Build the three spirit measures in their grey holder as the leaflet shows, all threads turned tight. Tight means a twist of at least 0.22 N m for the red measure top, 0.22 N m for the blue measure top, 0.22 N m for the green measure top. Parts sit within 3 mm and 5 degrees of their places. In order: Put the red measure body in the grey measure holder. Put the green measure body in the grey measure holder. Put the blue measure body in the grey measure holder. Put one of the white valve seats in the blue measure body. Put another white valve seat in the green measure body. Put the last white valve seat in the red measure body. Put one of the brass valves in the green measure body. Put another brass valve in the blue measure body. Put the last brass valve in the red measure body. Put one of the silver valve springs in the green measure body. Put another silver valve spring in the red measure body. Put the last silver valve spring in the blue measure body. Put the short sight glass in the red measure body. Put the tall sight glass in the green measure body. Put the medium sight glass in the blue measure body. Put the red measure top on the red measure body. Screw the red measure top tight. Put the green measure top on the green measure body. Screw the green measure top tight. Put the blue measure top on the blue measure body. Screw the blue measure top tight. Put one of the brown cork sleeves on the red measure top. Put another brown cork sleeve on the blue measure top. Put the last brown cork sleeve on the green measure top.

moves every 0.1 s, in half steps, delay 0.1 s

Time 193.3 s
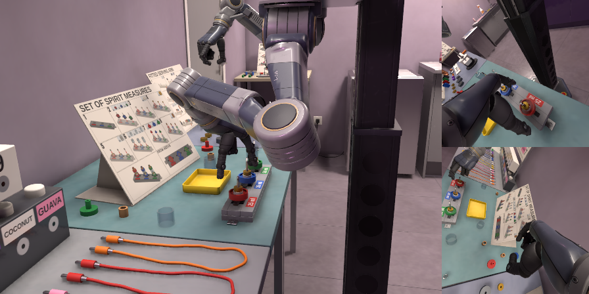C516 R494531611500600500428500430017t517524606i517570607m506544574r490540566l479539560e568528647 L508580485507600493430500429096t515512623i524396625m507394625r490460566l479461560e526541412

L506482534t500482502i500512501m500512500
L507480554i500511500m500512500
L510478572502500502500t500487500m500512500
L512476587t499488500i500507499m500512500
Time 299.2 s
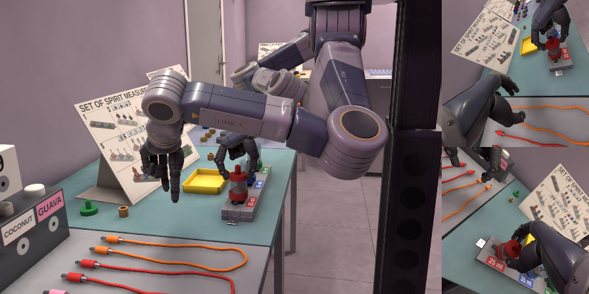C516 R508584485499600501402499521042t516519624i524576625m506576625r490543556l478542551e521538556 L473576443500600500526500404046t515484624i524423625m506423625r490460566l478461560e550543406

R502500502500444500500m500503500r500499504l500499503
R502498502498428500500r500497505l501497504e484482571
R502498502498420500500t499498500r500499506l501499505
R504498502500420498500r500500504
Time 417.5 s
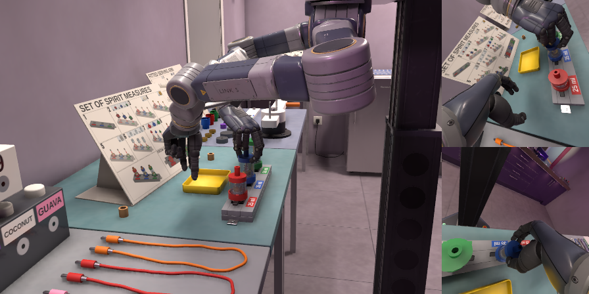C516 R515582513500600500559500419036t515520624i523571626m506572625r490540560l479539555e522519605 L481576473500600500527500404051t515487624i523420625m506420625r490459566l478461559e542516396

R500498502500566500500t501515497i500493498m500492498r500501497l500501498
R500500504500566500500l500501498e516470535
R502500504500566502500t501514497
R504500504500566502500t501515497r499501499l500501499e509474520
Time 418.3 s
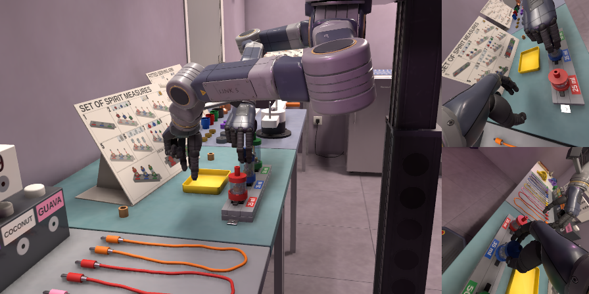C516 R516582513500600500463500407036t515521624i524571625m506572625r490542556l478541551e529520615 L481576473500600500527500404051t515487624i523420625m506420625r490459566l478461559e542516396

R500500502500566500500
R502500502502568500500
R502500502502568500500e493558448
R502500502502568500500t502515497m500492498
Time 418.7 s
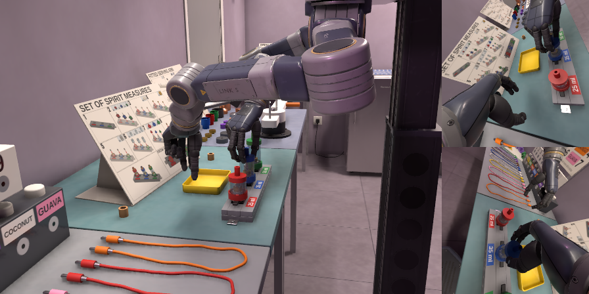C516 R515582513500600499427500432036t515520624i524571625m506572625r490543556l478542551e531532611 L481576473500600500527500404051t515487624i523420625m506420625r490459566l478461559e542516396

R502500502502566500500
R504500504504566500500t502514497e482530427
R504500504504566500500t501514497i499494499e478518423
R502500502502554500500
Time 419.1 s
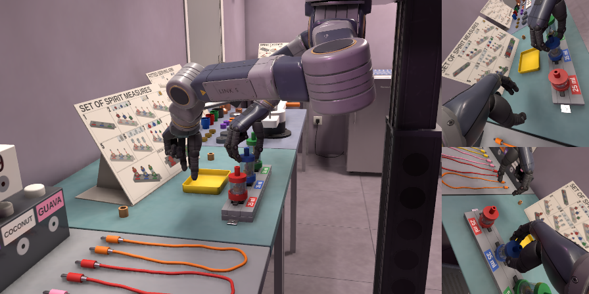C516 R515582513500600499403500477036t516520624i524571625m507572625r490543556l478542551e528542597 L481576473500600500527500404051t515487624i523420625m506420625r490459566l478461559e542516396

R504500502502538500500
R504500502502522500500t501509498i499496499m499494498
hold
hold
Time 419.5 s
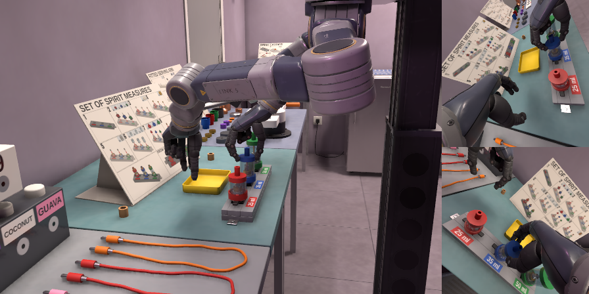C516 R515582513500600500400500507036t516520624i524571625m506572625r490543556l478542551e527545587 L481576473500600500527500404051t515487624i523420625m506420625r490459566l478461559e542516396

Rt501511498i499495499
Rt500509499i499496500m500495499
Rt500504500i500498500m500498500
R502500502500498500500t500499500i500501500m500501500
Rt500498500i500502500m500502500
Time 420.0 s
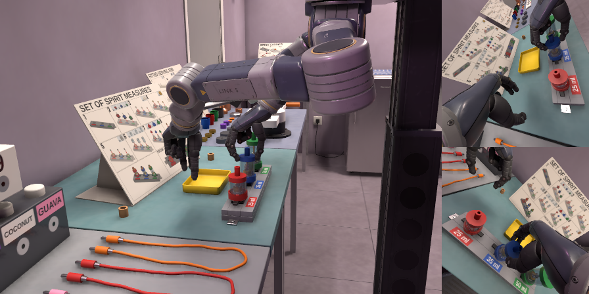C516 R515582513500600500400500507038t516519624i524572625m506573626r490543556l478542551e527545587 L481576473500600500527500404051t515487624i523420625m506420625r490459566l478461559e542516396

R504500502500496500500t500497500i500503500m500503500
R504498502500482500500t500496500i500504500m500504500
R502498502500466500500t500495500i500507500m500506500r500499502l500499501e498478538
R502500502500446500500r500498506l501498505
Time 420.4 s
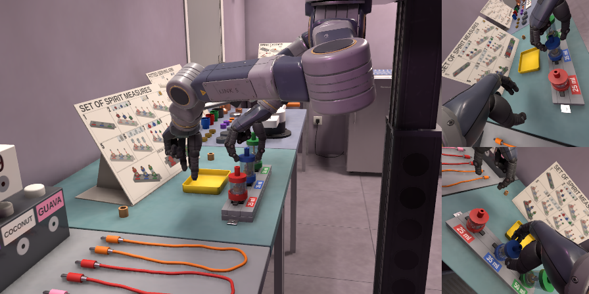C516 R515582513500600501400500497045t516516624i524576625m506576625r490543556l478542551e527545588 L481576473500600500527500404051t515487624i523420625m506420625r490459566l478461559e542516396

R502500502500430500500r500498504l500498504e506456578
R502498502498424500500i500501500r500498507l501498506
R504498500498420500500e510438576
R504498500500420500500r500499505l501500504
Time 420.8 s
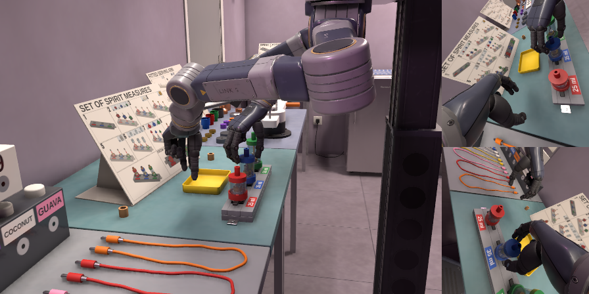C516 R515582513500600501415500447052t516513624i524580625m506580625r490540562l478539556e528536604 L481576473500600500527500404051t515487624i523420625m506420625r490459566l478461559e542516396

R504498502500420498500t499500500l500500502
R502498502498424498500e494412530
R502498502498430500500l500500501
R500498502498434500500
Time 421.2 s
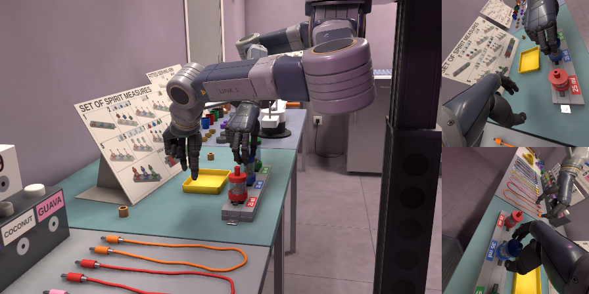C516 R516582513500600501466501406052t515513624i524580625m506581625r490540566l479539559e527514614 L481576473500600500527500404051t515487624i523420625m506420625r490459566l478461559e542516396

R500498500498438500500
R498498498498440500500e496506494
R500498500498434500500e504560492
R504498502500424498500
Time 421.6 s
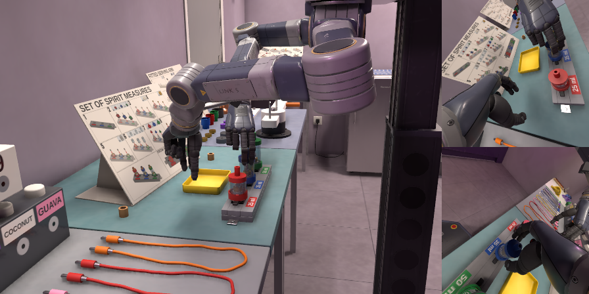C516 R515582513499600501506501400052t515513624i524580625m506581625r490540566l479539560e525509612 L481576473500600500527500404051t515487624i523420625m506420625r490459566l478461559e542516396

R506498502500420498500
R504498500498420500500
R502500500500420500500e471510439
R502500502500420500500
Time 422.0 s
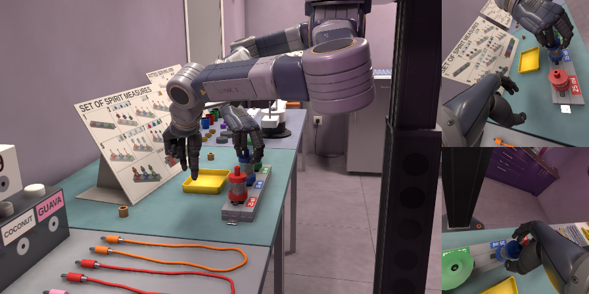C516 R516582513500600500562500422052t515513624i524580625m506581625r490540566l479539560e522520605 L481576473500600500527500404051t515487624i523420625m506420625r490459566l478461559e542516396

R502500502500420502500e468492426
R504500502500424502500t500504500i500497500m500496500
R502498502500438500500t500510500i500490500m500495500
R502498502500454500500t500505500i500495500m500495500e485490451
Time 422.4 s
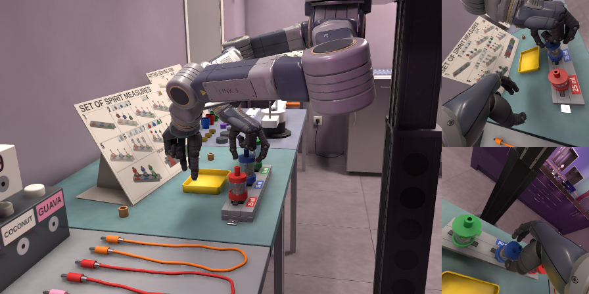C516 R516582513500600499595500469049t515514624i524579625m506579625r490540566l479539560e516519590 L481576473500600500527500404051t515487624i523420625m506420625r490459566l478461559e542516396

R502500502500474500500t500504500i500495500m500495500
Rt500499500i500497500m500495500
R502500502500502502500t500501500i500498500m500499500
R502500502500506502500t501509498i499496499m500497499r500500499l500500498
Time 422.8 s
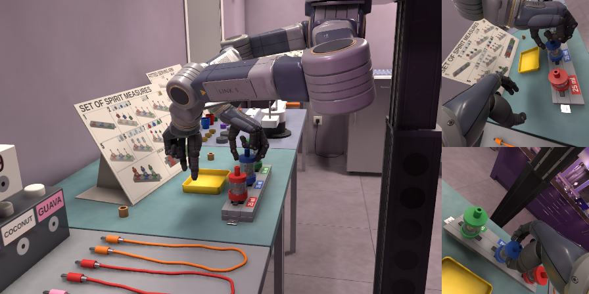C516 R516582513501600499599499485040t515518625i524572626m506574626r490540566l479539560e514518584 L481576473500600500527500404051t515487624i523420625m506420625r490459566l478461559e542516396

R502498502500516500500t501517497i499494499m500496498r500500497
R502498500500528500500t501518496i499493498m500494497l501500497
R504500502500544500500t501518496i499491498m500491497r500500497
R504500502500558500500r500500497l501501497e517504553
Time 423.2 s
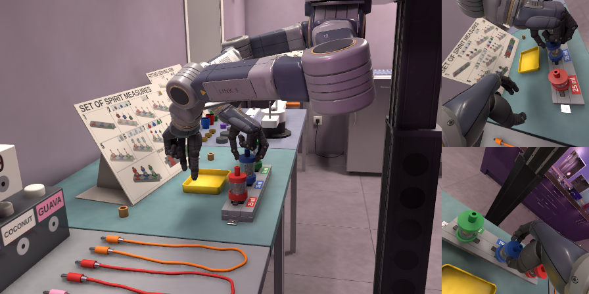C516 R516582513500600500593500464037t514521624i524572625m506574625r490540563l479539557e516519590 L481576473500600500527500404051t515487624i523420625m506420625r490459566l478461559e542516396

R502498502500566500500m500491498r500500497
R502498502500566500500r500500497l500500498
R502498500500566500500r500500497l500500498e525500557
R502498500500566500500
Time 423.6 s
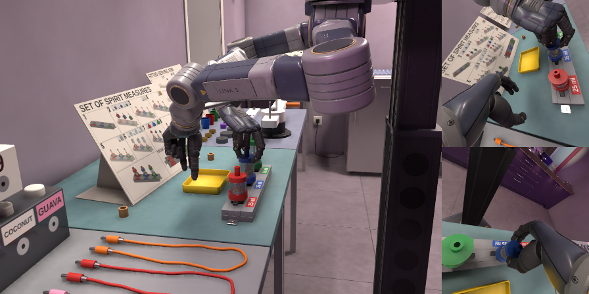C516 R516582513500600500569500427037t514521624i524572625m506574625r490540560l479540554e520520599 L481576473500600500527500404051t515487624i523420625m506420625r490459566l478461559e542516396

R502498502500566502500r500501498l500501498e525490549
R502498502500566502500e520480541
R502498502500566500500
R502500504500566500500t503517497r499501499l500501499e509462526
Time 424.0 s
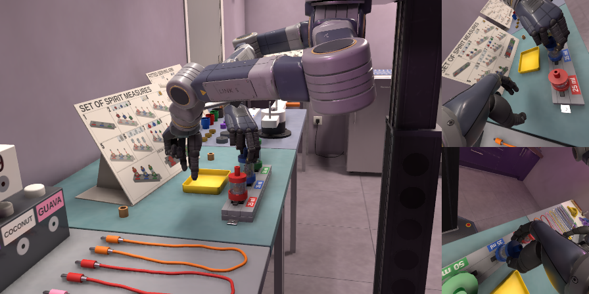C516 R516582513500600500518500402037t514521624i524572625m506574625r491541558l479541552e526516612 L481576473500600500527500404051t515487624i523420625m506420625r490459566l478461559e542516396

R502500504500566500500e507472516
R502500502500566500500e513512513
R502500502500566500500r500501499
R502500504502566502500
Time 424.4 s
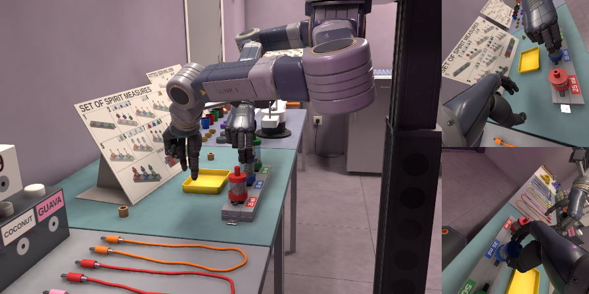C516 R516582513500600500475500403037t515521624i524572625m506574625r490541557l478542552e527514615 L481576473500600500527500404051t515487624i523420625m506420625r490459566l478461559e542516396

R502500502502566502500
R500498502500568500500
R500498502500568500500
R502500502502568500500e493556450
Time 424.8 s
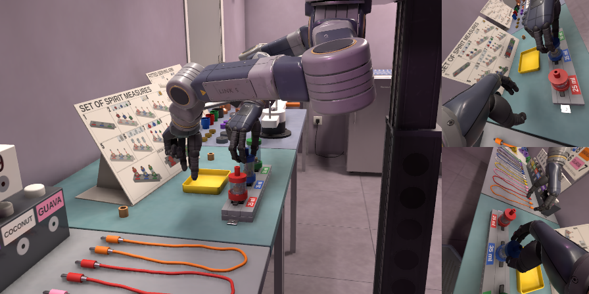C516 R515582513500600499431499428037t515521624i524572625m506574625r490542556l478542551e530528613 L481576473500600500527500404051t515487624i523420625m506420625r490459566l478461559e542516396

R502500502502566500500
R502500502502566500500
R504500502504566500500e480532425
R504500502504566500500e478520423
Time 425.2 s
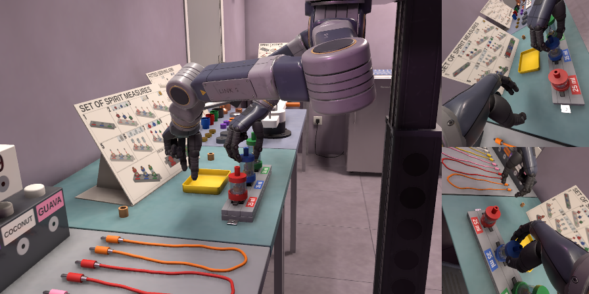C516 R515582513500600499403500476037t515521625i524572625m506574625r490542556l478542551e528541597 L481576473500600500527500404051t515487624i523420625m506420625r490459566l478461559e542516396

R502500502502554500500
R504500504502540500500
R504500504502522500500
hold
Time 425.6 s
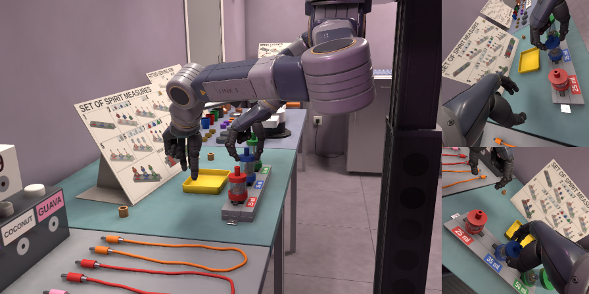C516 R515582513500600500400500507037t515521625i524572625m506574625r490542556l478542551e528545588 L481576473500600500527500404051t515487624i523420625m506420625r490459566l478461559e542516396

hold
Rt500514497i500493499m500493499r500501499
R502500500500498498500t500505499i500497499m500497499
Rt500499500i500501500m500501500r500499500
R502498502500494500500t500498500i499502500m500502500r500499500
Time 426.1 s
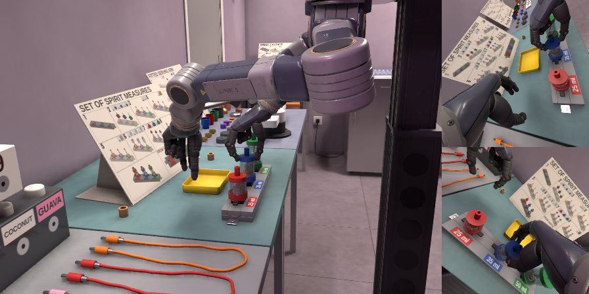C516 R515582513500600500400500507038t515520624i524572625m506574625r490543556l478542551e528546587 L481576473500600500527500404051t515487624i523420625m506420625r490459566l478461559e542516396

R504498502500482500500t500497500i500504500m500504500
R504500502500466500500t500496500i500504500m500504500e496478538
R502500502500444500500t500494500i500506500m500505500r500499504l500499503
R502498502500428500500t500496500m500503500e506454580
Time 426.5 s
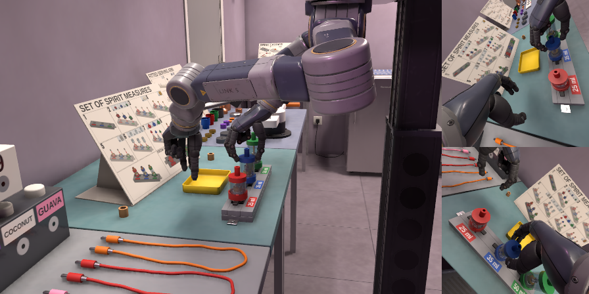C516 R515582513500600500400500493044t515517625i524576625m506577625r490542556l478542551e527543591 L481576473500600500527500404051t515487624i523420625m506420625r490459566l478461559e542516396

R504498502500422500500r500499507l501497504
R504498502500420500500l501499505e510438576
R504500502498420500500r500500504
R504500502498420498500r500500502
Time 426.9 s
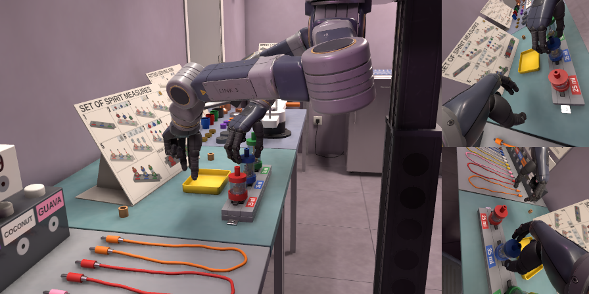C516 R515582513500600501421501439052t515513625i524580625m506580625r490540563l479539556e529532607 L481576473500600500527500404051t515487624i523420625m506420625r490459566l478461559e542516396

R502498502498424498500r500500502l500500502e489408529
R502498502498430500500
R500498500498434500500
R498496500498440500500
